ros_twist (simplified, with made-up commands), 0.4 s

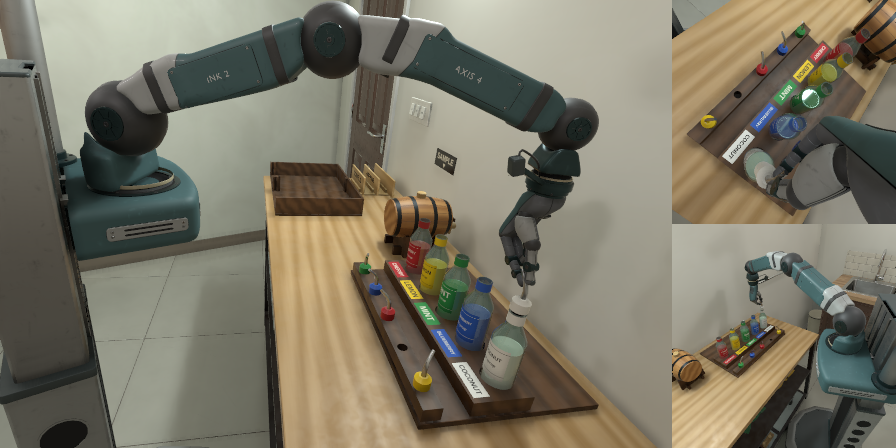R 549 -434 244, -26 -54 -80, 34 72 -60, 0, tips 16 39 124, 16 57 125, 6 45 62. Base. Camera -22 -701 540, 53 75 -39, 83 -55 8

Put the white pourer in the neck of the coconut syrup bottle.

twist: {linear: {x: 0.001, y: 0.000, z: -0.008}, angular: {x: 0.00, y: 0.00, z: 0.02}}
gripper: {position: 0.000}
thumb: {thumb_x: -0.003, thumb_y: -0.027, thumb_z: 0.007}
index: {index_x: -0.005, index_y: 0.029, index_z: 0.010}
middle: {middle_x: 0.000, middle_y: 0.000, middle_z: 0.000}
cmd_vel: {linear: {x: 0.000, y: 0.000}, angular: {z: 0.000}}
